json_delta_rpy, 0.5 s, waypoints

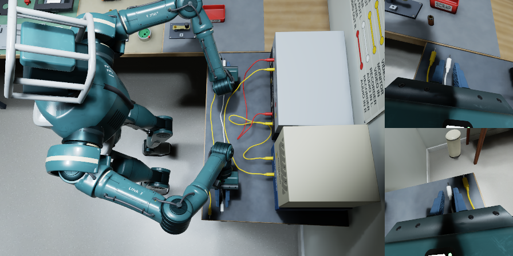R 459 -282 23, 0 -77 -64, -100 0 0, 23. L 457 279 24, 1 76 -64, 100 0 0, 22. Base. Camera 482 -385 1239, -11 30 -95, 99 4 -10

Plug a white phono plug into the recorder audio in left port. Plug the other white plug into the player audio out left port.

{"right": {"position": {"x": -0.3, "y": -6.9, "z": -5.7}}, "left": {"position": {"x": -0.2, "y": 7.3, "z": -5.8}, "rotation": {"roll": 0.0, "pitch": -0.1, "yaw": 0.0}}, "base": {"forward": 0.2, "left": 0.0, "turn_left": 0.0}}
